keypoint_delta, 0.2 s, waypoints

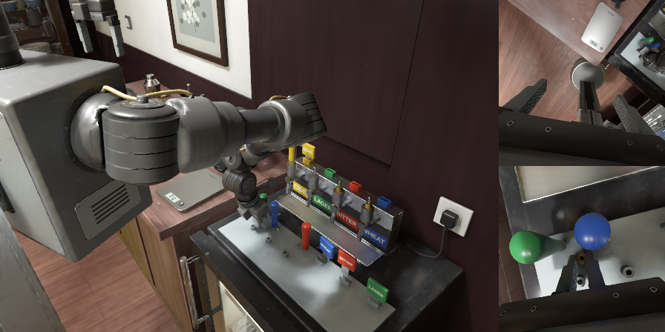R 10 741 853, 30 93 23, 60 0 -80, 16. L -385 207 931, 0 100 0, 87 0 -50, 110. Base. Camera 766, -2 53 85, 100 4 0

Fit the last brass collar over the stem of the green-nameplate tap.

R500496500503500497497500504 L500500500 B500500500
